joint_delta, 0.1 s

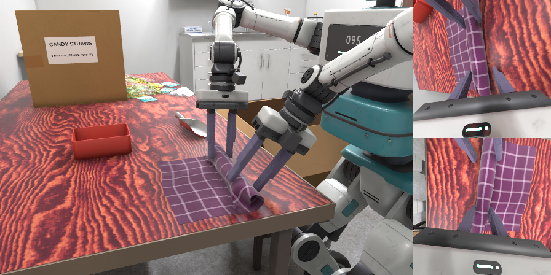R joints 109 31 -117 106 -80 57 -17, 459 -78 38, 10 20 -97, 99 -6 9, 39. L joints 114 32 -127 127 -125 50 15, 455 73 35, 48 -24 -85, -87 4 -50, 61. Torso joints 223. Camera 747 670 385, -30 -89 -35, -95 32 -1

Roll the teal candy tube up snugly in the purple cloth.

R432457548311684632333498 L501500500500501499499500
